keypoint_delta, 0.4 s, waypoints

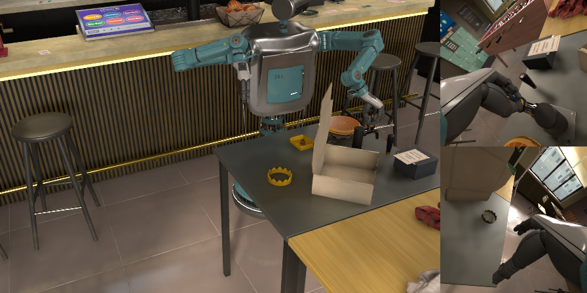R 83 727 1683, 0 100 0, 6 0 -100, 96, tips 15 -12 123, 21 106 124, 4 106 125. L 636 866 1667, 1 100 -1, -97 1 24, 7, tips 15 -35 123, 23 -53 123, 4 -62 123. Base. Camera 997, -2 50 86, 100 3 0

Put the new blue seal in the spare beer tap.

R501500499500500500500500500 L502507500505499501491500504t502484494i499504498m501508498
